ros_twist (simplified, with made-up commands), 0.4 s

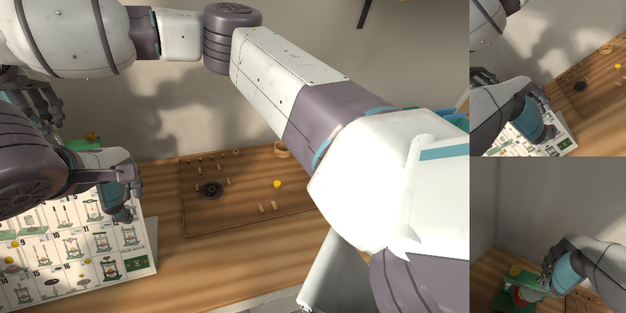R 842 -134 342, 1 5 -100, 73 -68 -3, 18, tips 21 37 153, 34 76 155, 9 75 154. L 499 -134 296, 0 0 -100, -76 65 0, 36, tips 22 -30 153, 33 -86 155, 9 -86 154. Base. Head -52 42. Camera 181 -67 638, 46 -59 -66, -79 -62 0

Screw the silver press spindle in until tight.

right_twist: {linear: {x: 0.003, y: 0.003, z: -0.004}, angular: {x: 0.02, y: 0.08, z: -2.06}}
right_gripper: {position: 0.003}
right_thumb: {thumb_x: -0.009, thumb_y: -0.038, thumb_z: 0.012}
right_index: {index_x: 0.004, index_y: 0.023, index_z: 0.008}
right_middle: {middle_x: 0.001, middle_y: 0.017, middle_z: 0.007}
left_twist: {linear: {x: 0.000, y: 0.000, z: 0.000}, angular: {x: 0.00, y: 0.00, z: 0.00}}
left_gripper: {position: 0.036}
left_thumb: {thumb_x: 0.000, thumb_y: 0.000, thumb_z: 0.000}
left_index: {index_x: 0.000, index_y: 0.000, index_z: 0.000}
left_middle: {middle_x: 0.000, middle_y: 0.000, middle_z: 0.000}
cmd_vel: {linear: {x: 0.000, y: 0.000}, angular: {z: 0.000}}
head: {pan: 0.00, tilt: 0.00}
